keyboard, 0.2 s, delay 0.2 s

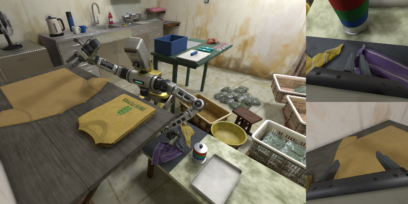R -544 363 978, -75 46 -48, -54 -1 84, 110. L 197 979 804, 57 79 -24, -69 30 -66, 16. Base. Camera 1003, -1 56 83, 100 2 0

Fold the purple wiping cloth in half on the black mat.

L> d11 r10 w11 i6 l6 z20
